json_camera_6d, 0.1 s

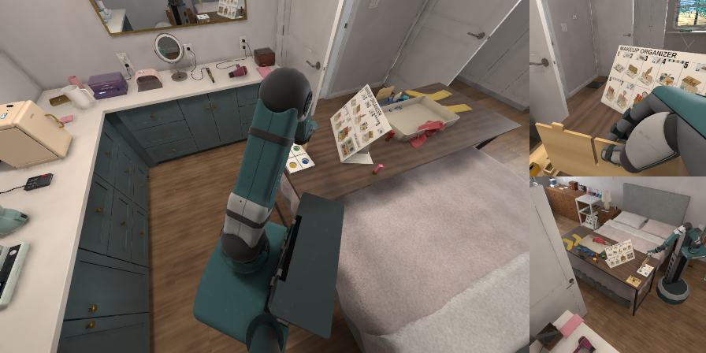R 191 -241 895, -22 -14 97, 92 -36 16, 0, tips 15 39 124, 20 54 125, 5 53 125. Base. Head -70 55. Camera 1648, 0 -58 -82
{"arm": {"position": [0.191, -0.241, 0.895], "rotation": [-0.325, -0.923, -0.205, 0.919, -0.359, 0.162], "gripper": 0.000, "thumb": [0.015, 0.039, 0.124], "index": [0.020, 0.054, 0.125], "middle": [0.005, 0.053, 0.125]}, "base": [0.000, 0.000, 0.000], "head": [-1.222, 0.958]}

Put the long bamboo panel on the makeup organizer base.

{"arm": {"position": [0.191, -0.242, 0.894], "rotation": [-0.325, -0.923, -0.204, 0.919, -0.359, 0.161], "gripper": 0.000, "thumb": [0.015, 0.046, 0.122], "index": [0.020, 0.050, 0.124], "middle": [0.005, 0.050, 0.124]}, "base": [-0.019, 0.000, 0.027], "head": [-1.220, 0.959]}
